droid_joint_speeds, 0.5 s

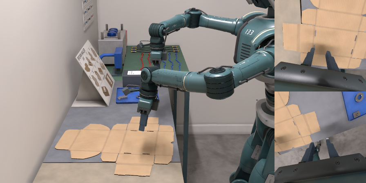R joints 99 22 -97 85 -82 86 -114, 497 -66 211, 0 1 -100, -5 -100 -1, 37. L joints 79 50 -88 93 -103 78 -141, 524 264 112, 15 0 -99, -8 -100 -2, 37. Torso joints 476. Base. Camera 359 1585 727, 13 -93 -34, -99 -13 -2

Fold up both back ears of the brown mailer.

[-0.24, 0.02, -0.15, -0.36, -0.13, -0.25, -0.32, 1.00, 0.09, -0.44, -0.04, -0.85, 0.27, 0.15, -0.44, 1.00, -0.001, 0.000, 0.000, 0.000]
